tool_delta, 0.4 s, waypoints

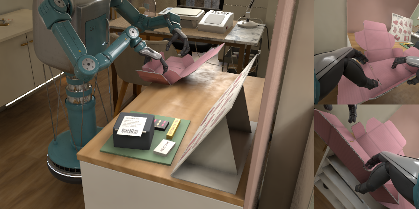R -1 653 1561, 8 99 -5, 98 -9 -19, 70, tips 15 4 124, 21 89 125, 4 88 125. L 99 594 1718, -41 62 -67, -89 -8 46, 70, tips 15 -4 124, 22 -88 126, 4 -90 125. Base. Camera 1486, 0 47 88, 100 -1 0

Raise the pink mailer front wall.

R498497514505499500498t500501500i500498500m500499500 L467589487495505492499t500500500i500499499m500498500 B500500500
